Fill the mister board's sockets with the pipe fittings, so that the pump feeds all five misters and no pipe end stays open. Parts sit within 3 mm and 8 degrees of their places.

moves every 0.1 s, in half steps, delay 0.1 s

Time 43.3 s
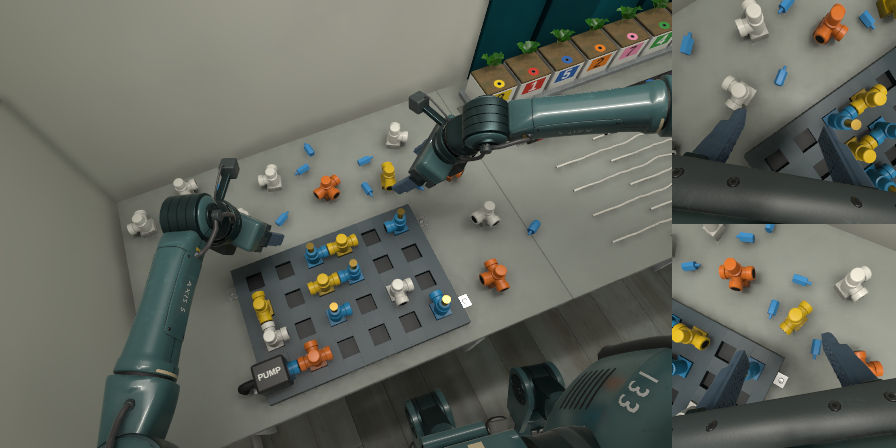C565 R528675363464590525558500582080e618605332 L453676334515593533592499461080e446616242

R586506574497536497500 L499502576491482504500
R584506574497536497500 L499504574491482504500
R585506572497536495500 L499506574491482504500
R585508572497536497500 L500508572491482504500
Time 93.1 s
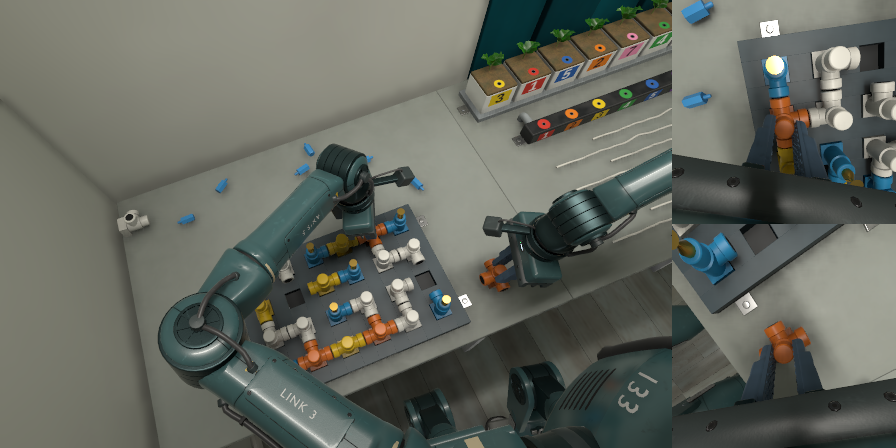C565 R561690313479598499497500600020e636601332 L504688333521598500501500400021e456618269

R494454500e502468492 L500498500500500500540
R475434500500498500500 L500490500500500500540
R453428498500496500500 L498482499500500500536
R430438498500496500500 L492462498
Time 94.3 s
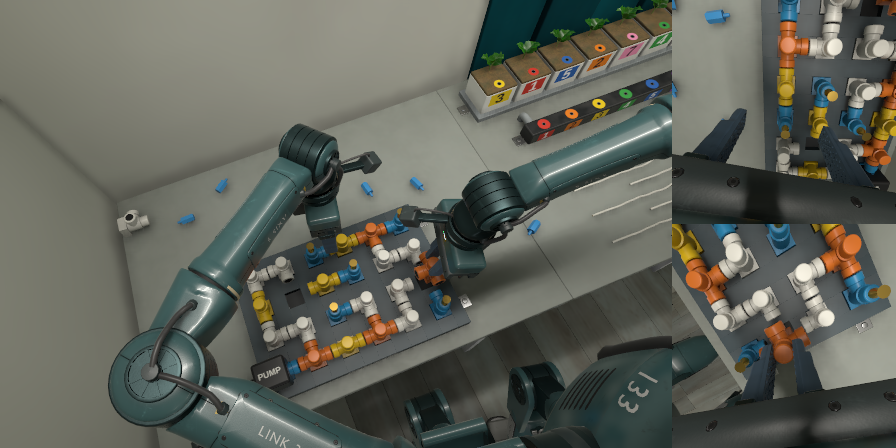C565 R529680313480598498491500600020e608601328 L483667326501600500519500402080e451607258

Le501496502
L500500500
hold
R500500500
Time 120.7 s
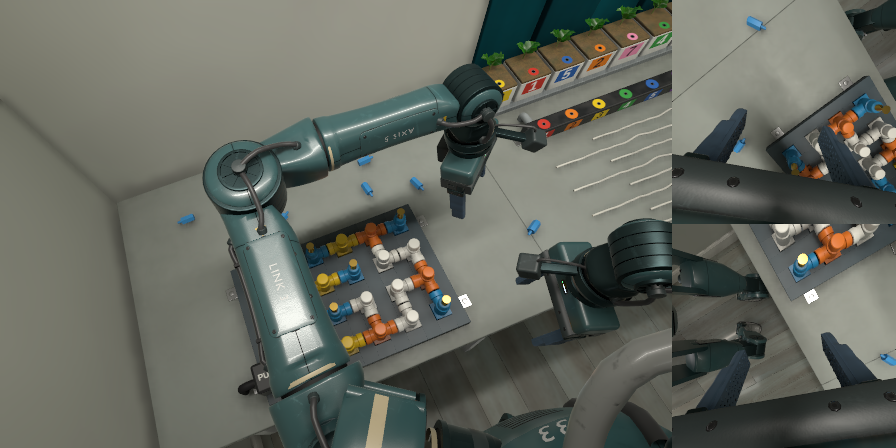C565 R561663288479598499492500600079e643590278 L544663337518598490452500412079e466607311

hold
hold
hold
hold
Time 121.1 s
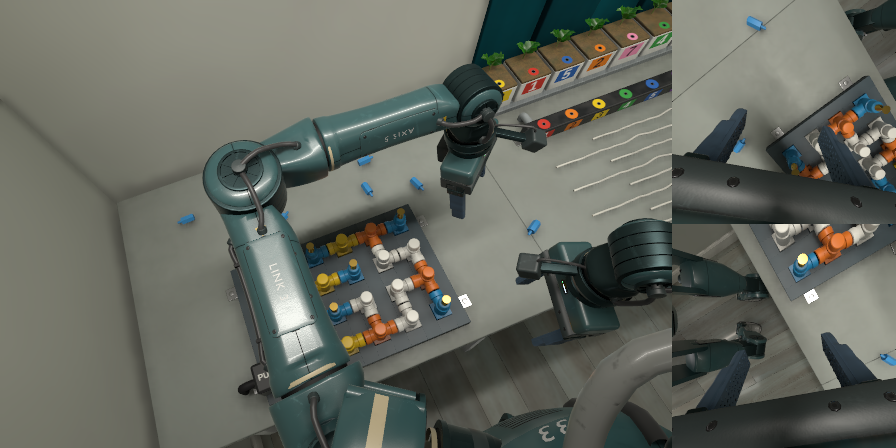C565 R561663288479598499492500600079e643590278 L544663337518598490452500412079e466607311

done
